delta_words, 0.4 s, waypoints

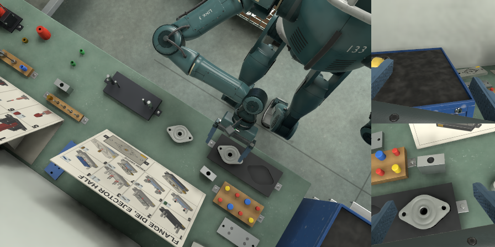R 124 1013 104, -33 75 -57, -85 1 52, 110. L 599 785 -62, -65 7 -75, -72 25 65, 110. Base. Camera 1902, 0 98 18, 100 0 0

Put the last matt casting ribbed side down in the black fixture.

R left 135 down 12 away 69 tipaway 2 ccw 8 tipright 1 L right 0 B500500500
